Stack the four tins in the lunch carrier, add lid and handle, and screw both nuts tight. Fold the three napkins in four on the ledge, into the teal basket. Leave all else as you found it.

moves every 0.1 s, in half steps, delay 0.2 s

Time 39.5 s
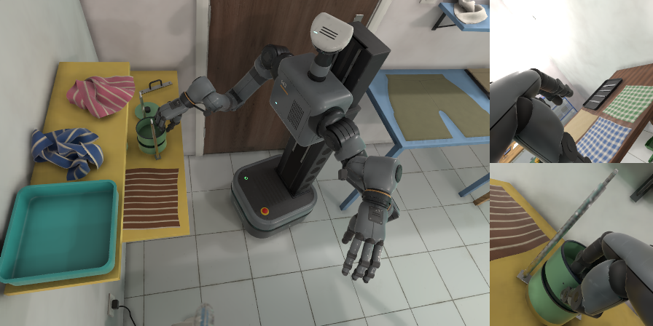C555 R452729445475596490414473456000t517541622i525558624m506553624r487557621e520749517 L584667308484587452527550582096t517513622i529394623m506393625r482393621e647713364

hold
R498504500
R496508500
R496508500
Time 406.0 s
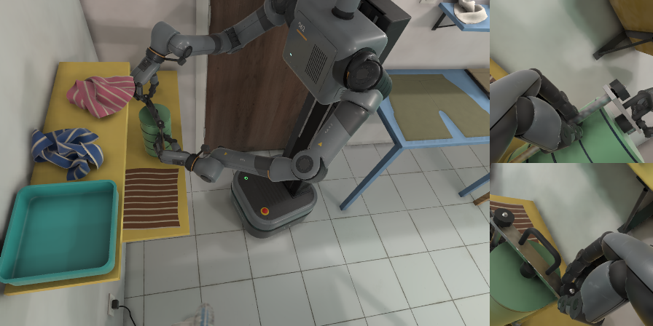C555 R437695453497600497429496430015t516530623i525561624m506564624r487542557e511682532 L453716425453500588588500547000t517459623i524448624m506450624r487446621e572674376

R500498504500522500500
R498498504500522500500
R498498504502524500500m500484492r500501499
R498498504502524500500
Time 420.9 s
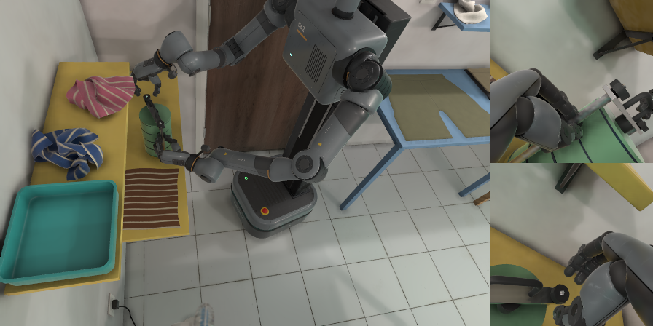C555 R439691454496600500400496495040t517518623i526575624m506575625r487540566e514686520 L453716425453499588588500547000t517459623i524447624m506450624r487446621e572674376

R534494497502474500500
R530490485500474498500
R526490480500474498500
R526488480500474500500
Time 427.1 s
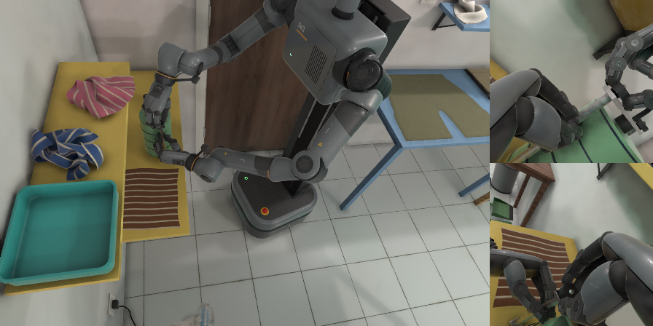C555 R453695423498600495454495411015t514529623i525560624m506561625r487541558e508681517 L453716425453500588588500547000t517459623i524447624m506450624r487445620e571674376

hold
R500500504500510500500
R500500504500518500500t506527491r500501499
R500500504500520500500
R500500504502520500500
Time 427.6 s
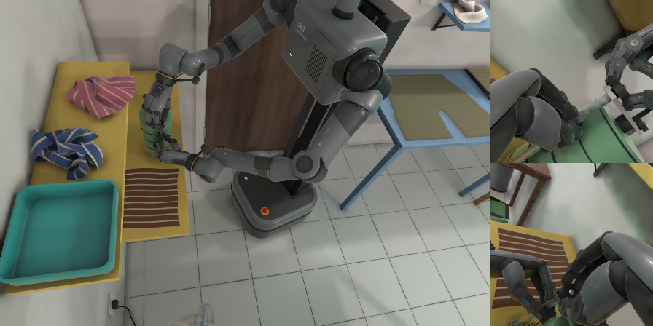C555 R453695423498600495450495413016t514528623i525560624m506561625r487542557e508682517 L453716425453500588588500547000t517459623i524447624m506450624r487445620e571674376

R500500504502520500500t508527490
R500500504500520500500
R500500504500520500500
R500500504500520500500
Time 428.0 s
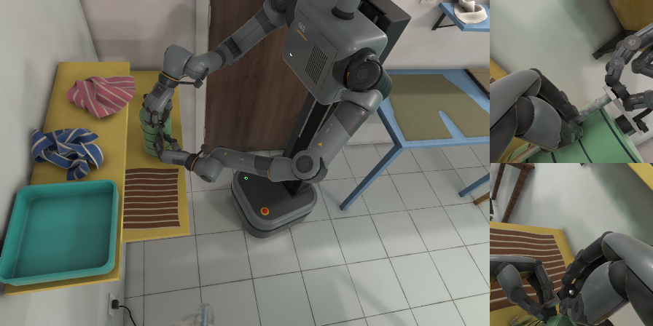C555 R453695423497600496439495421016t513528623i525560624m506561625r486543556e510683516 L453716425453500588588500547000t517459623i524447624m506450624r487445621e571674376

Rt510527490i499489496
R500500502502506500500
hold
hold
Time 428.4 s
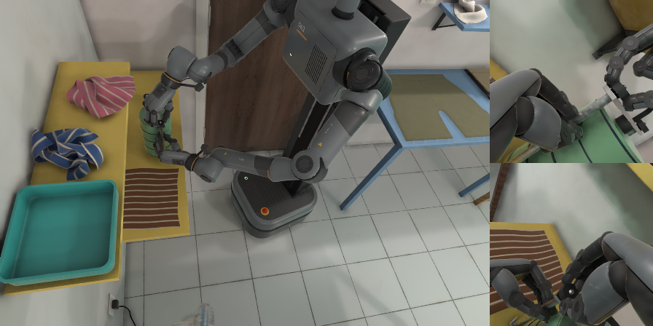C555 R453695423497600496432495427016t513528623i525560624m506561625r486543556e511684515 L453716425453500588588500547000t517459623i524447624m506450624r487445621e571674376

R502500504500510500500t511527490m500482490
R502500504500518500500
R502500502500520500500
R502500502500520500500
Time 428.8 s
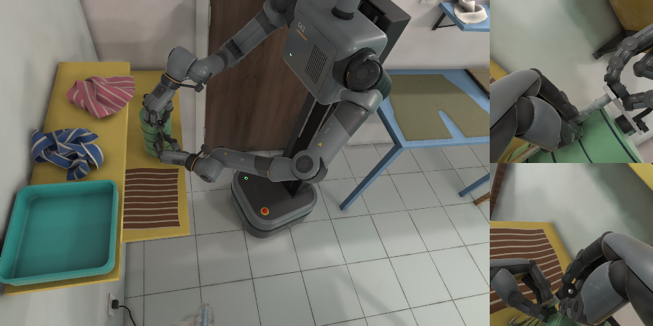C555 R453695423496600496430495429016t514528623i525561624m506560625r486543556e511684514 L453716425453500588588500547000t517459623i524447624m506450624r487445621e571674376

R502500502500522500500
R502500502500522500500
R504500502500520500500
R502500502500520500500
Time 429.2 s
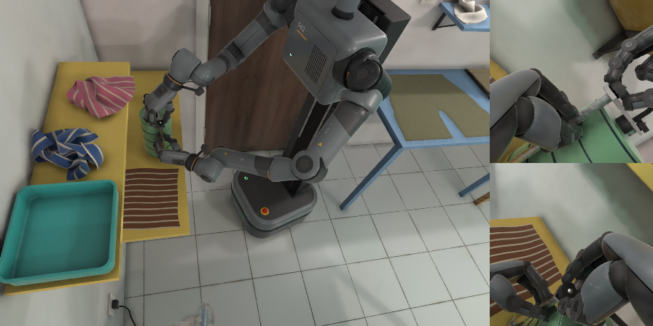C555 R453695424496600497421495440016t515528623i525561624m506560625r486543556e512685512 L453716425453500588588500547000t517459623i524447624m506450624r487445621e571674376

Rt511528490
hold
hold
R504498502500510500500
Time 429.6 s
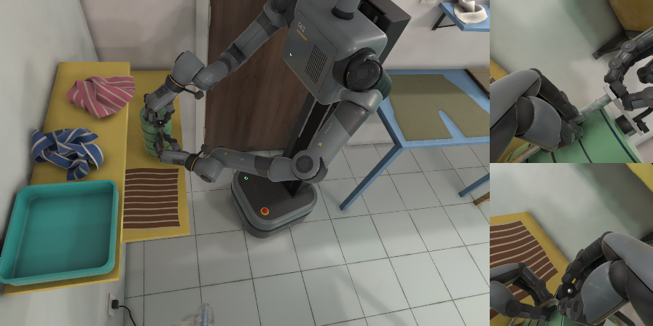C555 R453695424495600497414494449016t515528623i525561624m506560625r486543556e513686510 L453716425453500588588500547000t517459623i524447624m506450624r487445621e571674376

R504498500500518500500
R504500500500522500500
R504500500500522500500
R504498498500522500500t510527490i499484494m500486493
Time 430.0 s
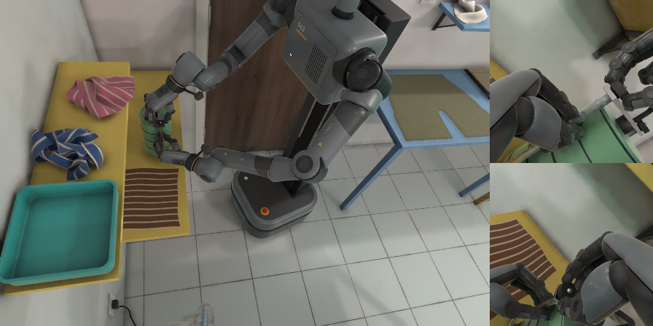C555 R453695424495600497411494454016t516528623i525562624m506560624r486543556e514686509 L453716425453500588588500547000t517459623i524447624m506450624r487445621e572674376

R504498498500520498500
hold
hold
Rt505526490i499485495
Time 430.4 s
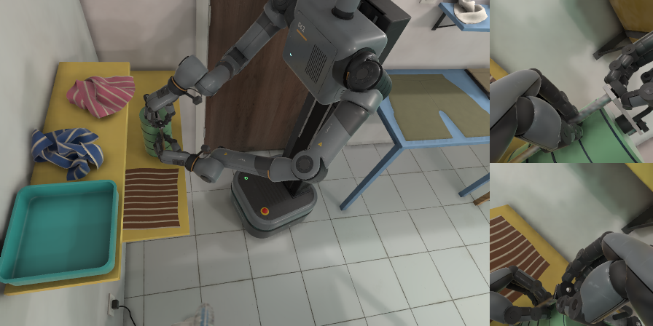C555 R453695424496600498405495468014t520529623i525562624m506558624r486543556e515686506 L453716425453500588588500547000t517459623i524447624m506450624r487445621e572674375

R502498500500502500500
R504498500500504500500
R504498500500510500500e494496499
R504498500500516500500t504526490e490492499
R502498500500520500500
